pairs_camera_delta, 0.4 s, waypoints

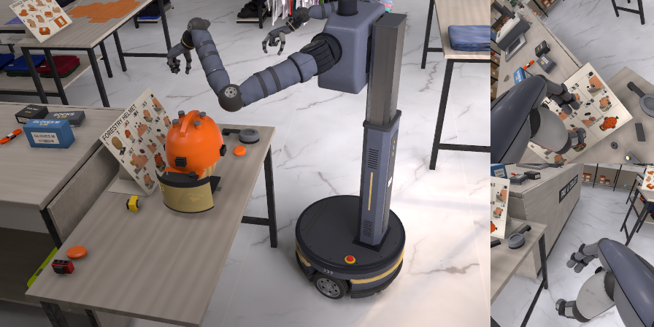R 132 -542 2292, -21 97 11, -95 -23 23, 51, tips 15 14 124, 23 80 126, 6 79 125, -10 40 66, -22 39 59. L -252 -371 1887, 6 78 63, 92 21 -34, 29, tips 15 -25 124, 23 -69 126, 6 -69 125, -10 -40 66, -21 -39 59. Base. Camera 1163, -9 -81 -58

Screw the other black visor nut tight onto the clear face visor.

R: position x=+0 y=+0 z=+0 grip=+1 thumb thumb_x=+0 thumb_y=+0 thumb_z=+0 index index_x=+0 index_y=+0 index_z=+0 middle middle_x=+0 middle_y=+0 middle_z=+0 ring ring_x=+0 ring_y=+0 ring_z=+0 little little_x=+0 little_y=+0 little_z=+0 | L: position x=+0 y=+1 z=-1 rotation rx=+0.1 ry=+0.0 rz=+0.0 grip=-1 thumb thumb_x=+1 thumb_y=-1 thumb_z=+0 index index_x=+0 index_y=+0 index_z=+0 middle middle_x=+0 middle_y=+0 middle_z=+0 ring ring_x=-1 ring_y=+0 ring_z=+0 little little_x=+1 little_y=+0 little_z=-1 | base forward=+0 left=+0 turn_left=-10.6
